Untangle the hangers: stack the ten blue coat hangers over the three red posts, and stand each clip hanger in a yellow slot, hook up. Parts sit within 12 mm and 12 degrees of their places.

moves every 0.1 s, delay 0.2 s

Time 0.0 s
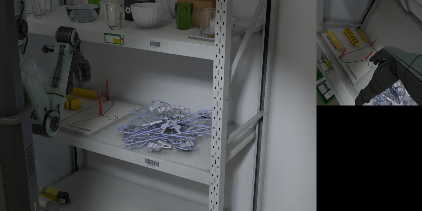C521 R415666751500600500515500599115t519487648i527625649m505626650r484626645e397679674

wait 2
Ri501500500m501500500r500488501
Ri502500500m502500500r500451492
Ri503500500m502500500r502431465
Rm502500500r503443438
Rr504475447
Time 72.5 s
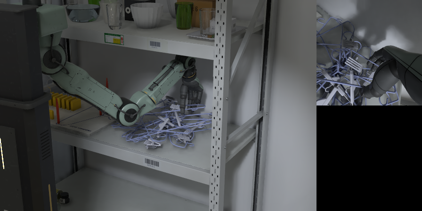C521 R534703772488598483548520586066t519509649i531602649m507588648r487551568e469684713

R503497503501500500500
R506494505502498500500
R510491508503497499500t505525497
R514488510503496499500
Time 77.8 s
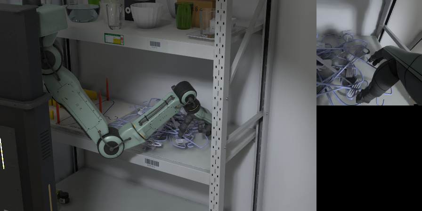C521 R540712728475592529590511541106t519493649i530619650m508618650r487548579e457703681

hold
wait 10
R500499500
R501496499
R503488496
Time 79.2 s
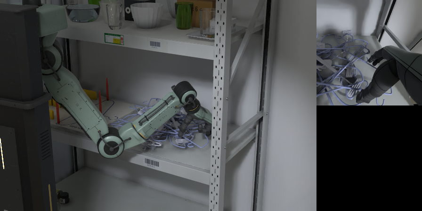C521 R540712728475592529590511541106t519493649i530619650m508618650r487548579e457703681

R506478493
R508470492500500501500
R506468493
R504473495
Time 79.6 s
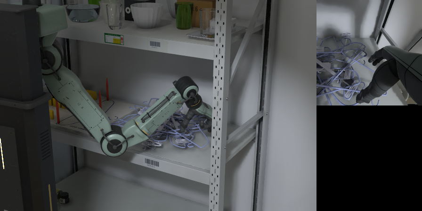C521 R542703725475592529591511541106t519493649i530619650m508619650r487548579e462699681

R502484497
R501492499
hold
hold
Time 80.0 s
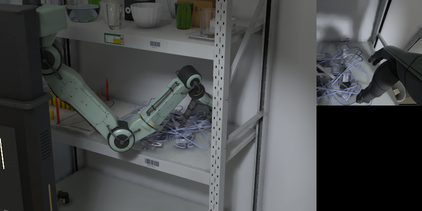C521 R543695724475592529590512541106t519493649i530619650m508619650r487548579e467696681

hold
R500501500
hold
Re495496499
Re492492498
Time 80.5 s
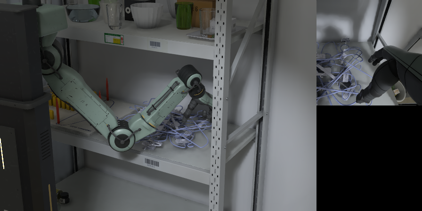C521 R544695724475592529590512541106t519493649i530619650m508619650r487548579e467696681

Re491491498
Re490490498
Re490489498
Re490489498
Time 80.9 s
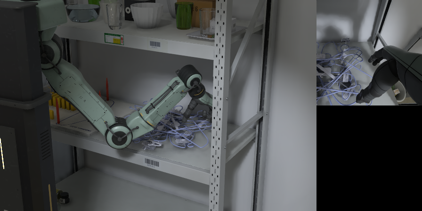C521 R544695724474592529590512541106t519493649i530619650m508619650r487548579e464691680

Re491489498
Re492490499
R500500500e494492499
R500499500e496495499
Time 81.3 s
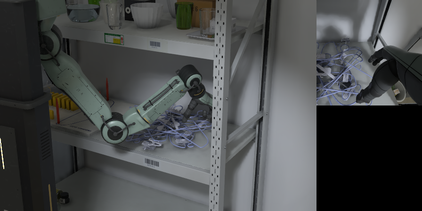C521 R544695723474592529590512541106t519493649i530619650m508619650r487548579e460686680

Re497498499
hold
hold
R497500505502499499500m500501500
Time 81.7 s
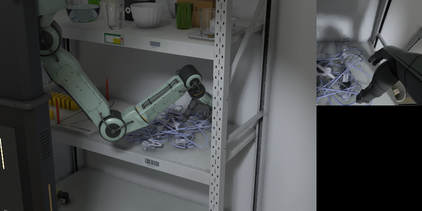C521 R544695723475592529590512541106t519493649i530619650m508619650r487548579e459684679

R491501511503497498500t500496500i500504500m500504500
R481504524506493497500t500494499i500505500m500507500
R472505537509489495500i500504499m500505500
R467507543510487494500
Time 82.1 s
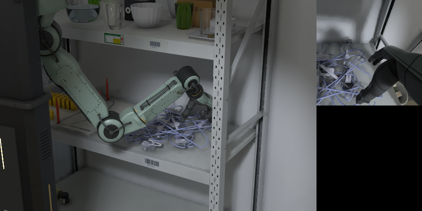C521 R539696729476591533588507547114t519489648i531623650m508623650r487548579e456687680

R466507544511487494500
R467507543511487495500
R470507540510488495500
R478505528508492496500
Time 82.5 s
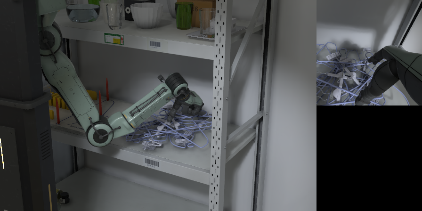C521 R525699749476588541577491563115t519488648i530619651m508625650r487548579e444692682

R488503515505496498500
R496501506
hold
hold
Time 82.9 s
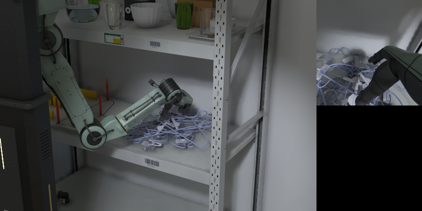C521 R518700758477586546571483568115t519488648i530619651m508625650r487548579e439694683

hold
R498505503500499500500
R496511505
R494517509
R493521511500499500500
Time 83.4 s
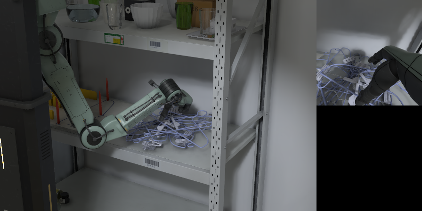C521 R518702759476586546571483569115t519488648i530619651m508625650r487548579e438694683

R494517508
R497509504
R499504502
hold
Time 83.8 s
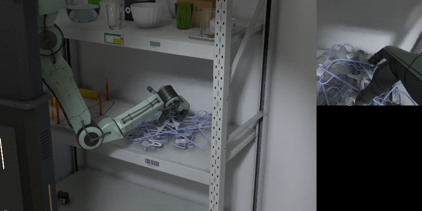C521 R515709762475586546570483570115t519488648i530619651m508625650r487548579e436695683

hold
hold
R500501500500500501500t500507501i501501499m500496500
Rt500509501i501499499m500495500
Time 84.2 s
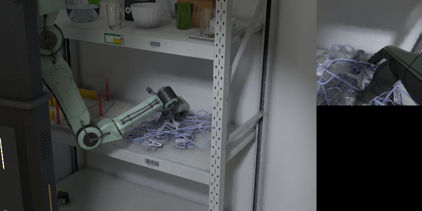C521 R515710762476586546570483569115t519488648i530619651m509626650r487548579e435695683

Ri500500499m500494500
R499501501t500501500i500504498m500494500
Ri500508498m499494501
Rm500493501
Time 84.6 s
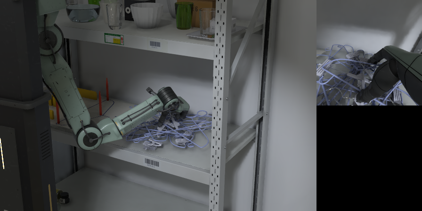C521 R515710762475585546570483569105t519495648i530615652m509622649r487548579e435695683

hold
R500501500
Rt500506501i500499500m499498500
Rt500516502i500494502m499494500r500500498
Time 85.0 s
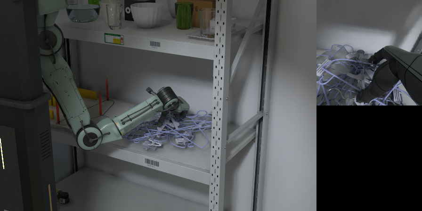C521 R515710763476585546570483569107t519494648i531623650m509618650r487548579e435695683

Rt501525502i499489503m499489500r500500496
Rt501525501i499490502m500486500
Ri499490502m500484500r500500497
Rr500500497
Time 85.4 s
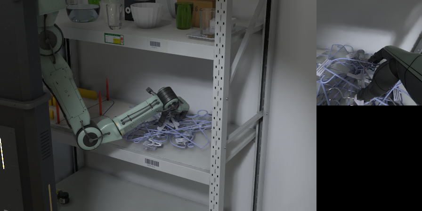C521 R515710763475585546570483569099t520501650i530619651m508619649r487548576e435695683

Rr500500497
Rt499521501r500501497
Rr500501497
hold
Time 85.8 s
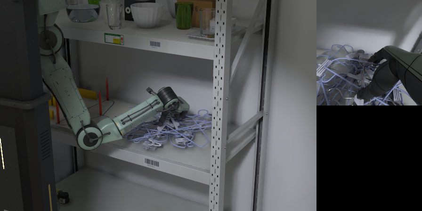C521 R515710763475585546570483569098t520501649i530618651m508618649r487548573e435695683

R500498500r500501497
R500495500
R500488501
R500480501r500502499
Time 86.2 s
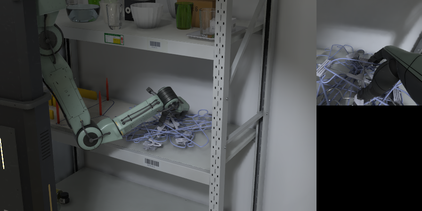C521 R515709763475585546570483569098t519500649i530617651m508617649r487550569e436695683

R500479500
R500485500499500500500
R500492500
hold
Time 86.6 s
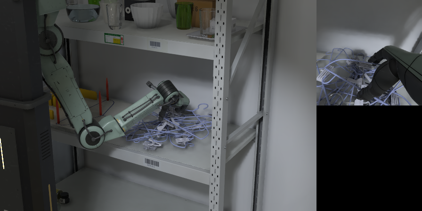C521 R515702763475585546570483569098t519500649i530617652m508617649r487552567e438694684

hold
R497498504501502501500
R491495510501504502500
R480491523500508503500
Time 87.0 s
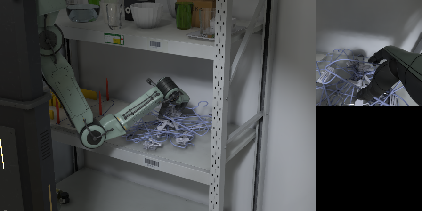C521 R515700763475585546571484569097t519500649i530617652m508616649r487552567e438694685

R470486535501513504500
R464483541501515505500
R462482543501516506500
R463482543502516506500
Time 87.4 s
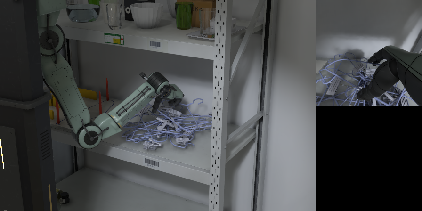C521 R505696775478584550581487557097t519500649i530617652m508616649r487552567e431696688

R463482543502515506500
R463482543502515507500
R464482542502515506500
R464483542502515506500
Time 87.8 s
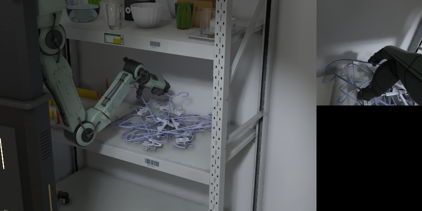C521 R489687795483580557593495535097t519500649i530617652m508616649r487552567e425695697

R463483542502515506500
R460489538500515505500
R457496534498515503500
R454503530496515501500
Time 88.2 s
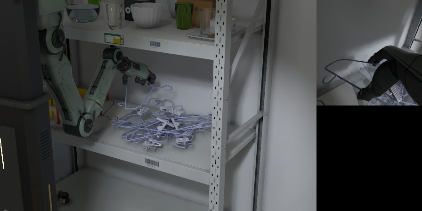C521 R473680813490578562599503512097t519500649i530617652m508616649r487552567e421691711

R450509527494516500500
R448512526493516500500
R448513526493515500500
R452512524493514499500
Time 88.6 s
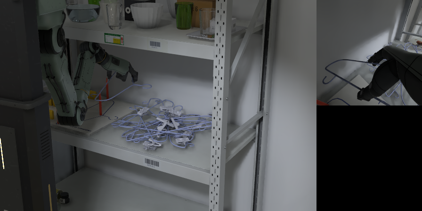C521 R452683826504582558599504486097t519500649i530617652m508616649r487552567e409685726

R458510521494513499500
R463509519495511500500
R473506514496508501500
R485503507497504501500
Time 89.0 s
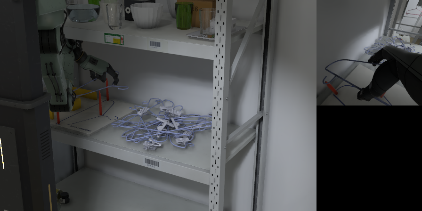C521 R432688836518586547594500465097t519500649i530617652m508616649r487552567e398674740

R494501503499501501500
hold
R500500500
hold
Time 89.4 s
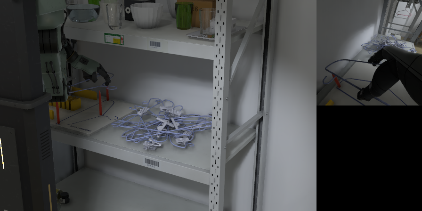C521 R426689839520588544591500459097t519500649i530617652m508616649r487552567e396670743

R500501499
R500505499
R499510499501500500500
R499517498t499522501m501487501
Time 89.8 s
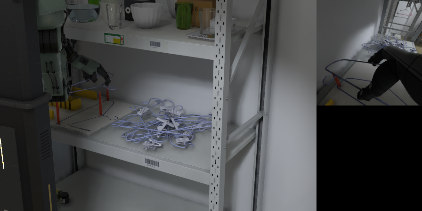C521 R426690839520588544591500459097t519500649i530617652m508616649r487552567e396671743

R499524498501500499500
R499528499
R499532500
R500535500
